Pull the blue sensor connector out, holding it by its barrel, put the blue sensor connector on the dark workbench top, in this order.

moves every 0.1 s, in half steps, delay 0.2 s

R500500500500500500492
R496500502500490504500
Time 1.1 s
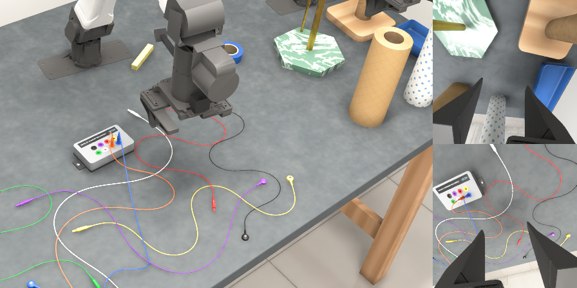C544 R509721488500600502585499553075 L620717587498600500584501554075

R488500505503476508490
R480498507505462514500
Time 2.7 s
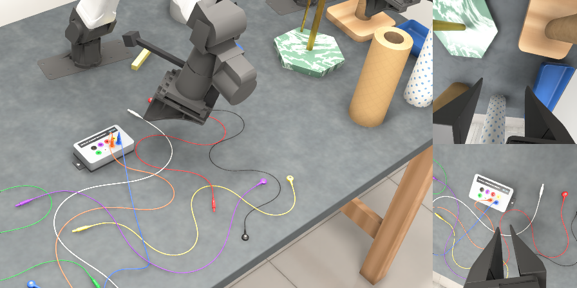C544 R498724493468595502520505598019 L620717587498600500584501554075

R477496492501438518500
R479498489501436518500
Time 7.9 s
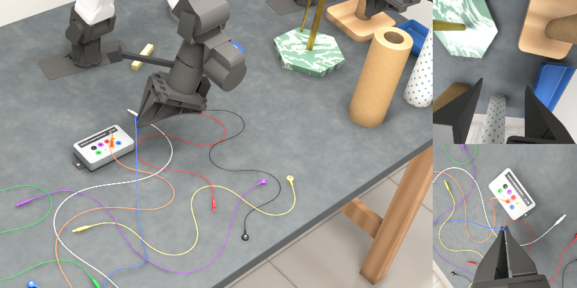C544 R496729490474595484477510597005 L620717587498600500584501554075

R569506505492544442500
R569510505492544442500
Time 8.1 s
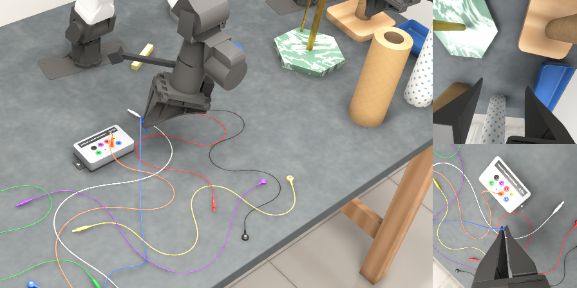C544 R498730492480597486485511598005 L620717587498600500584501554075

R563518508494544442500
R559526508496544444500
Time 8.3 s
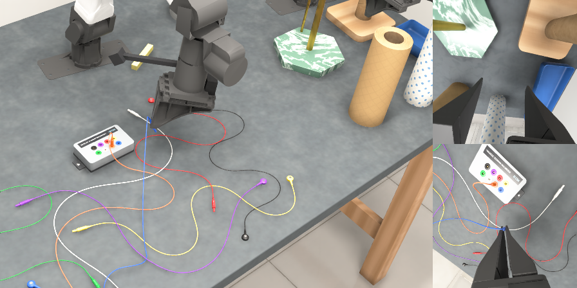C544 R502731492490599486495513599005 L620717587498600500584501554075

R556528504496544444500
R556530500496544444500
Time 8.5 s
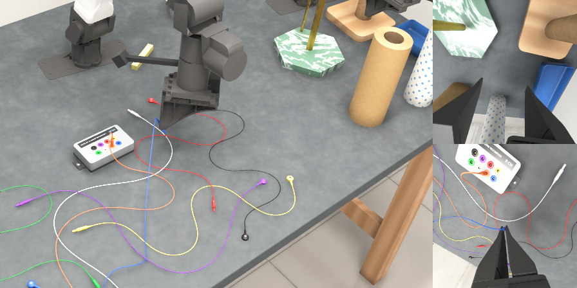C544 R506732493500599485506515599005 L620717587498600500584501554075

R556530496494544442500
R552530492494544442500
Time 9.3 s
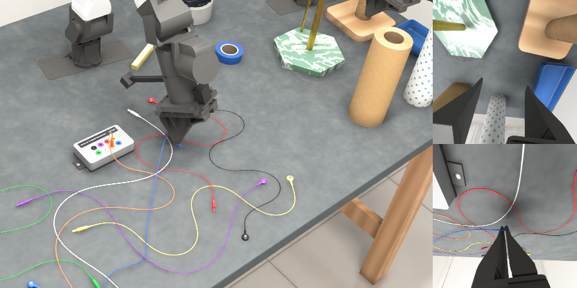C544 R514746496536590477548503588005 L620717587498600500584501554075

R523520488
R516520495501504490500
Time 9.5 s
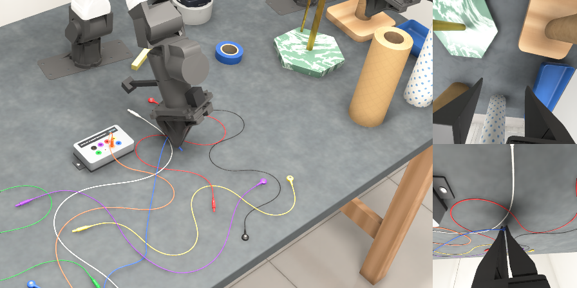C544 R515747496541587474553501585005 L620717587498600500584501554075

R508520499
hold
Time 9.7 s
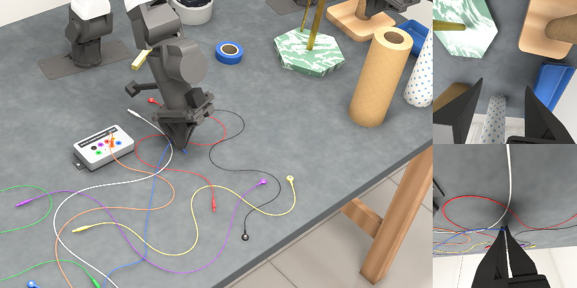C544 R517747494544585471554500584005 L620717587498600500584501554075

hold
R498518506506502500515
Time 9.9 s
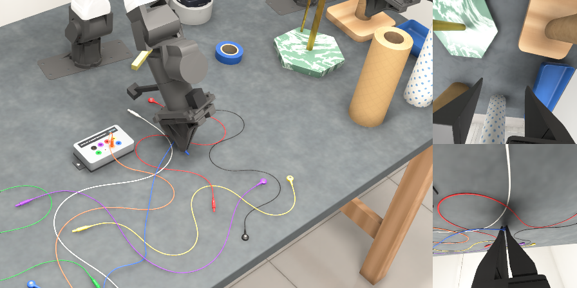C544 R518747494545585471555500584005 L620717587498600500584501554075

R498518506
hold
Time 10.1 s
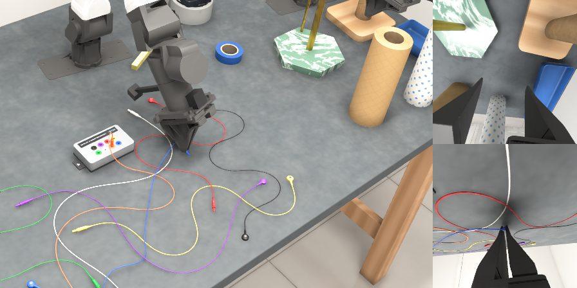C544 R518747494545584471555500584005 L620717587498600500584501554075

hold
R496510506
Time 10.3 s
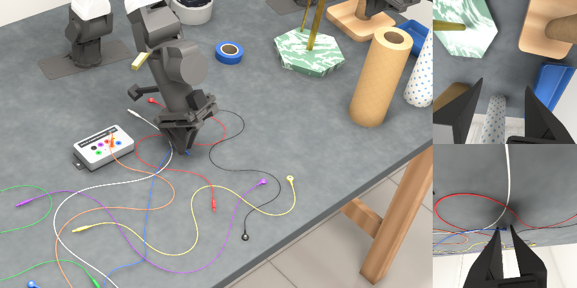C544 R518748494545584471555500584020 L620717587498600500584501554075

R491484511
R483454515
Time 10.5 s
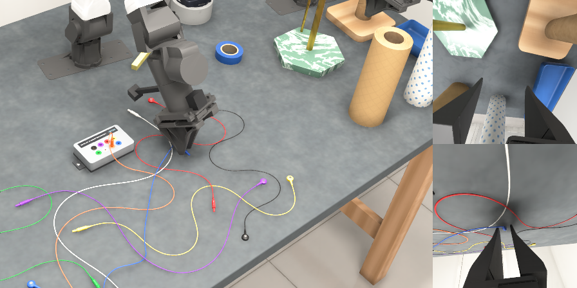C544 R518748494545584471555500584020 L620717587498600500584501554075

R473416522
R470386522
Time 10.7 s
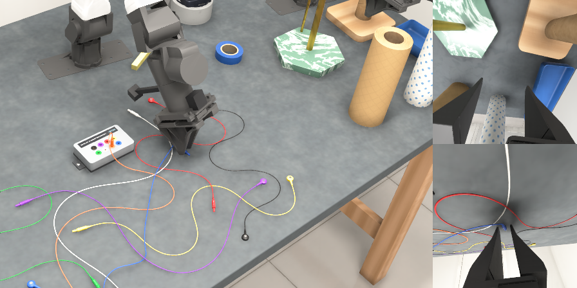C544 R518747494545585471555499584020 L620717587498600500584501554075

R479394514500500496500
hold
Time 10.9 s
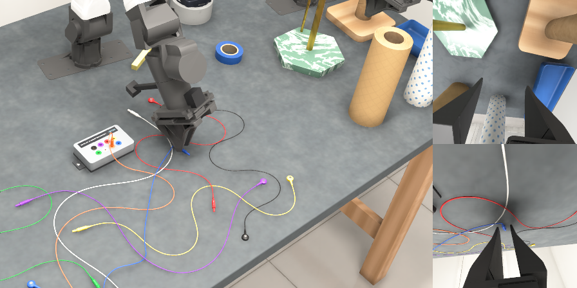C544 R516743496544585472555499583020 L620717587498600500584501554075

hold
hold
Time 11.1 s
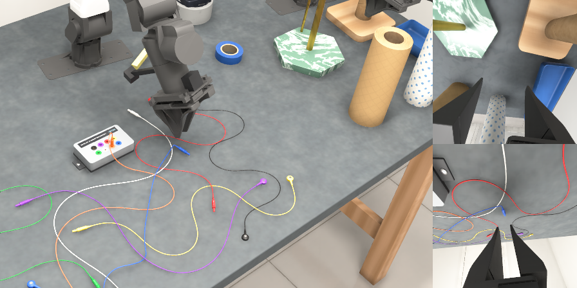C544 R515735495546583469556500583020 L620717587498600500584501554075

hold
hold
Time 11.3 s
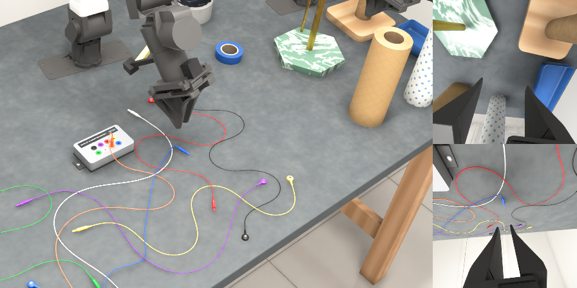C544 R515732496546583469556500583020 L620717587498600500584501554075

hold
hold
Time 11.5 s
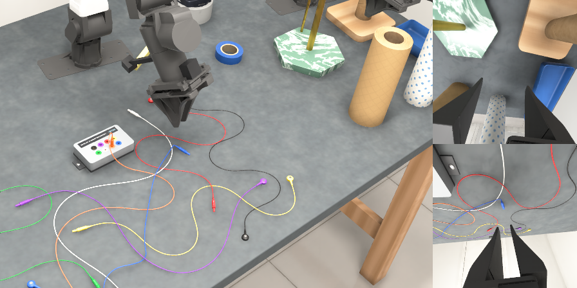C544 R514732497545584471556499583020 L620717587498600500584501554075

hold
hold
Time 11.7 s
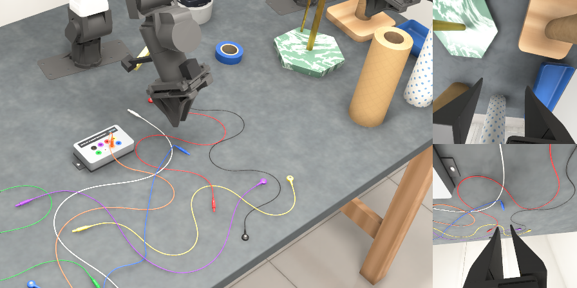C544 R514732497545585471556499583020 L620717587498600500584501554075

hold
hold
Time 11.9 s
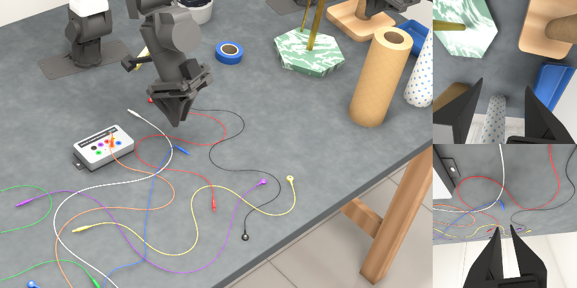C544 R514732497545585471556498583020 L620717587498600500584501554075

hold
hold
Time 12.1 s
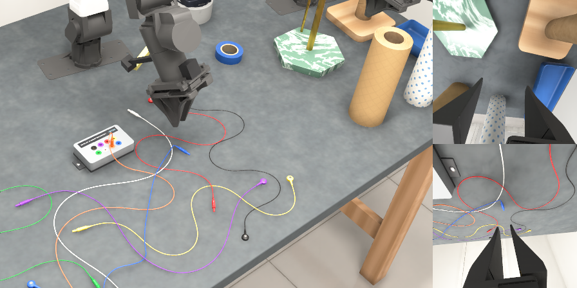C544 R514732497545585471556498583020 L620717587498600500584501554075

hold
hold
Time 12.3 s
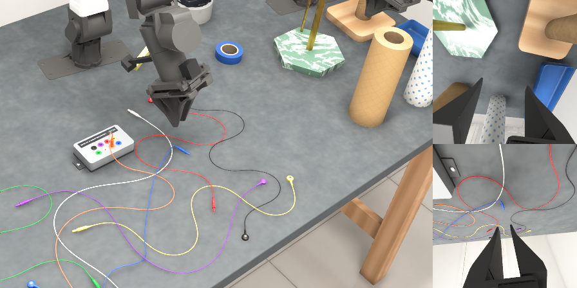C544 R514732497545585471556498583020 L620717587498600500584501554075

hold
hold
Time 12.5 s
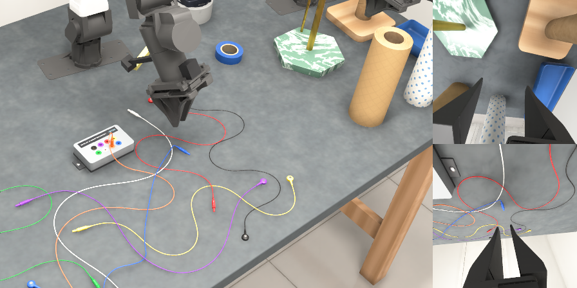C544 R514732497545585471556498583020 L620717587498600500584501554075

hold
hold
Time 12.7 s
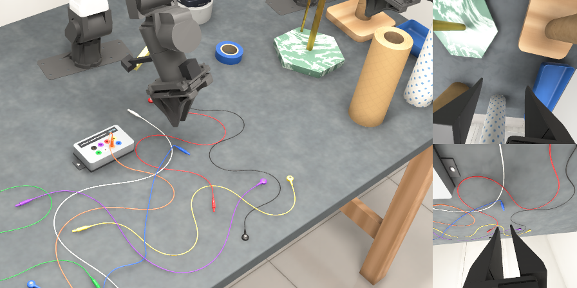C544 R514732497545585471556498583020 L620717587498600500584501554075

hold
hold
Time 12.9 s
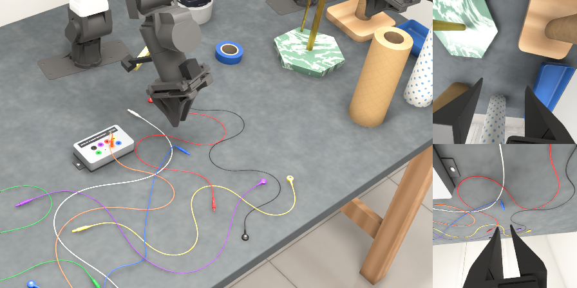C544 R514732497545585471556498583020 L620717587498600500584501554075

hold
hold
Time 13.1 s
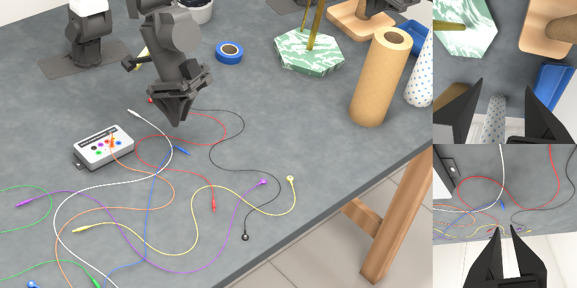C544 R514732497545585471556498583020 L620717587498600500584501554075

hold
hold
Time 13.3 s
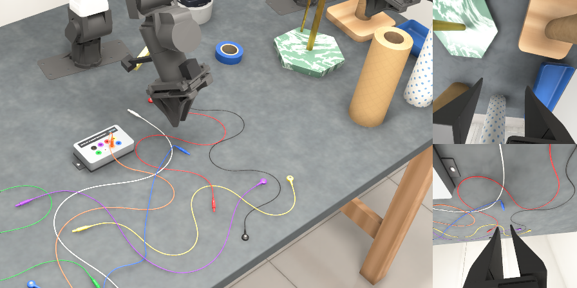C544 R514732497545585471556498583020 L620717587498600500584501554075

done
